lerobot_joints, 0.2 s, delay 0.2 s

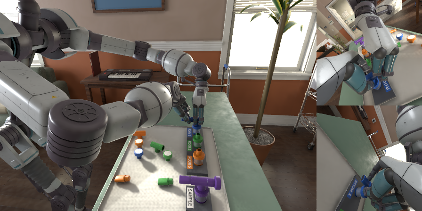R joints 91 27 -89 98 52 -35 -17, 726 146 117, 50 8 -86, -1 100 9, 14, tips 24 34 153, 25 81 155, 9 56 79. L joints 92 41 -82 78 110 -60 -64, 771 145 107, 1 -3 -100, -2 100 -3, 19, tips 22 -37 152, 30 -76 154, 6 -77 154. Torso joints 485. Base. Camera 702 -713 592, -14 89 -43, 99 14 -3
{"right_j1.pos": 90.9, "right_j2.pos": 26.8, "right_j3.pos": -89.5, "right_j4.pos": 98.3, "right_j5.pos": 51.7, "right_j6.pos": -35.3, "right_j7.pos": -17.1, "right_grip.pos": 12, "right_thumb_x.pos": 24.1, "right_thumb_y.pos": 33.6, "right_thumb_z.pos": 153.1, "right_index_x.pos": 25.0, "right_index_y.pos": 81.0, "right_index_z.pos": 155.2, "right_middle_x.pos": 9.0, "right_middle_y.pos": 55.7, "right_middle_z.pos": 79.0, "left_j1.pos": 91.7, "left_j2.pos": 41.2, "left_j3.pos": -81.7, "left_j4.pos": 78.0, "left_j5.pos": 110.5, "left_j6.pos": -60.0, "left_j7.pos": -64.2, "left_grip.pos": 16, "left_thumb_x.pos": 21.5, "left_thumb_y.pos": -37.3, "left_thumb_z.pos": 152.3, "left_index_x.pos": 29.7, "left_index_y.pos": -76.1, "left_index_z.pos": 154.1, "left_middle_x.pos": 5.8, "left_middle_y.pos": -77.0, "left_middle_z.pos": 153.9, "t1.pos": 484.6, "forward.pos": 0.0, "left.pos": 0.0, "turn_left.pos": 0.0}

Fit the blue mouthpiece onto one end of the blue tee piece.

{"right_j1.pos": 87.2, "right_j2.pos": 29.0, "right_j3.pos": -84.9, "right_j4.pos": 107.2, "right_j5.pos": 36.3, "right_j6.pos": -46.5, "right_j7.pos": -1.7, "right_grip.pos": 29, "right_thumb_x.pos": 21.8, "right_thumb_y.pos": 20.0, "right_thumb_z.pos": 153.1, "right_index_x.pos": 21.3, "right_index_y.pos": 96.3, "right_index_z.pos": 154.5, "right_middle_x.pos": 9.0, "right_middle_y.pos": 54.3, "right_middle_z.pos": 91.4, "left_j1.pos": 91.4, "left_j2.pos": 41.2, "left_j3.pos": -81.7, "left_j4.pos": 77.8, "left_j5.pos": 110.6, "left_j6.pos": -59.9, "left_j7.pos": -64.5, "left_grip.pos": 3, "left_thumb_x.pos": 25.5, "left_thumb_y.pos": -63.0, "left_thumb_z.pos": 143.4, "left_index_x.pos": 29.6, "left_index_y.pos": -58.9, "left_index_z.pos": 147.8, "left_middle_x.pos": 6.3, "left_middle_y.pos": -67.3, "left_middle_z.pos": 149.9, "t1.pos": 485.3, "forward.pos": 0.0, "left.pos": -0.1, "turn_left.pos": 0.0}
